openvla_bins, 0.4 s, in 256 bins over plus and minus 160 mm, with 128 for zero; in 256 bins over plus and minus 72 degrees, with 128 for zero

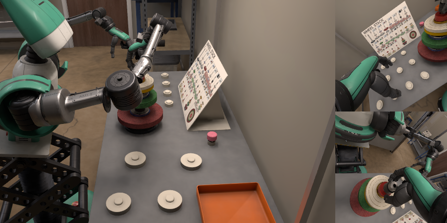R -118 -172 1250, 1 85 53, -84 -29 47, 42, tips 15 18 124, 24 75 125, 6 75 126, -10 41 66, -21 39 59. L -219 -274 1515, -1 92 38, -100 -2 3, 80, tips 15 1 124, 24 -94 125, 6 -95 125, -10 -40 66, -22 -39 59. Base. Camera 1574, 0 -85 -53

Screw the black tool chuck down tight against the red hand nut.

128 128 128 128 101 112 45 128 132 127 128 126 128 128 126 127 128 128 127 128 128 128 128 128 128 128 128 128 213 128 128 128 128 128 128 128 128 128 128 128 128 128 128 128 128 128 128
